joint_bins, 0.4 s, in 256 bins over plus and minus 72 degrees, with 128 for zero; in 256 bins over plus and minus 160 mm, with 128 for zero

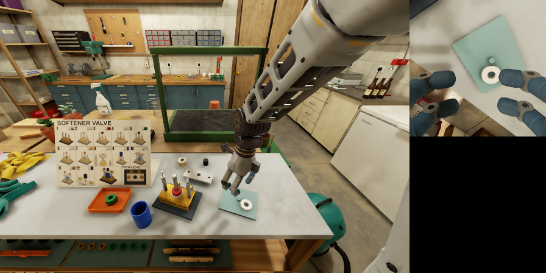R joints -11 10 132 1 37 56, 637 72 125, 0 1 -100, 69 -72 -1, 44, tips 18 -30 130, 18 30 131, -18 30 131, -18 -30 131. Torso joints 439. Camera 288 190 551, 84 0 -54, 0 -100 0

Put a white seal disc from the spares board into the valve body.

139 145 135 128 103 105 90 128 128 128 128 128 128 128 128 128 128 128 128 128
